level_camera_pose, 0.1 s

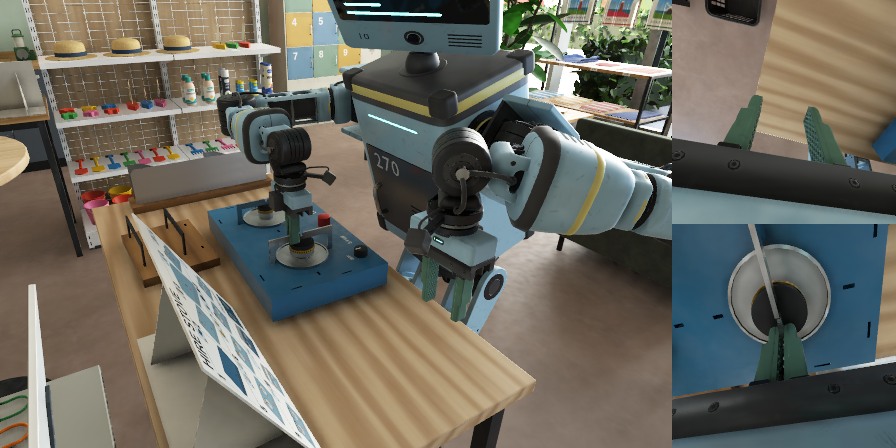R -94 497 897, 0 100 -1, 49 -1 -87, 3. L 153 398 531, 1 100 -1, -57 1 82, 46. Base. Camera 614, 0 46 89, 100 0 0
R477624474500600499549499413003 L538600383501600499443501582046 B500500500

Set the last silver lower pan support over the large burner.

R477625474500600499549499413000
